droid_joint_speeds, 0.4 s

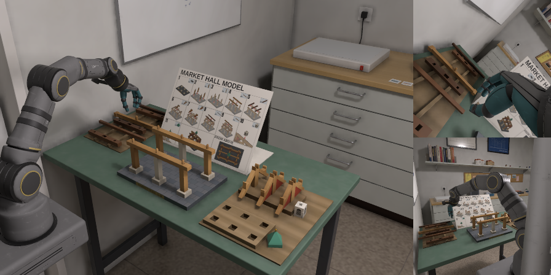R joints -13 35 10 74 -27 38 34, 617 183 159, 2 1 -100, 100 3 2, 29, tips 13 19 105, 17 60 106, 3 60 105. Torso joints 508. Base. Camera -334 -927 803, 69 54 -48, 62 -79 0

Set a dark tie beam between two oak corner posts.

[0.00, -0.02, 0.00, 0.02, 0.00, -0.01, 0.00, 0.64, 0.000, 0.000, 0.000, 0.000, 0.000, 0.000, 0.000, 0.000, 0.000, 0.000, 0.221, 0.035, 0.008]
